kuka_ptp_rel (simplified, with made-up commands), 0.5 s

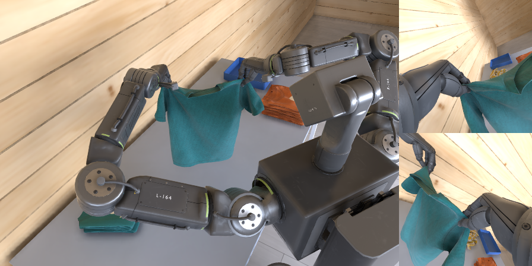R joints 124 38 -85 127 69 -75 87, 448 -13 463, 33 25 -91, 90 19 38, 0, tips 13 31 106, 18 42 106, 5 41 106, -10 38 102, -23 40 92. L joints 138 64 -116 108 104 -39 21, 545 202 463, 30 -34 -89, -82 39 -42, 0, tips 9 -36 104, 18 -39 104, 3 -43 107, -11 -38 102, -24 -40 92. Torso joints 742. Base. Camera -223 419 981, 68 -28 -68, -42 -91 -5

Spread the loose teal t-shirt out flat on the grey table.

R: PTP_REL {A1 10.87, A2 -10.63, A3 -6.38, A4 -0.59, A5 4.84, A6 1.12, A7 12.74}
L: PTP_REL {A1 -4.43, A2 2.81, A3 3.80, A4 -6.00, A5 12.34, A6 -3.68, A7 -18.18}
L: GRIP(0.2)
